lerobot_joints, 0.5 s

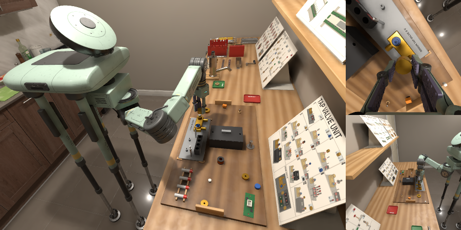R joints 45 107 -66 120 -63 101 -150, 575 122 126, 0 -1 -100, -77 63 -1, 33. Torso joints 611. Base. Camera 723 -694 727, -28 75 -60, 96 26 -12
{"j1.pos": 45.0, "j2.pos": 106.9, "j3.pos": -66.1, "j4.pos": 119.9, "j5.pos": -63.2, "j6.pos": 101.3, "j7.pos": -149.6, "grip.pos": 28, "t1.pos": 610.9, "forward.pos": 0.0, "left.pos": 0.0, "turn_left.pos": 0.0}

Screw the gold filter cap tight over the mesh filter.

{"j1.pos": 41.4, "j2.pos": 103.7, "j3.pos": -69.9, "j4.pos": 123.2, "j5.pos": -67.4, "j6.pos": 98.4, "j7.pos": -152.9, "grip.pos": 23, "t1.pos": 611.0, "forward.pos": -0.1, "left.pos": 0.2, "turn_left.pos": 0.0}
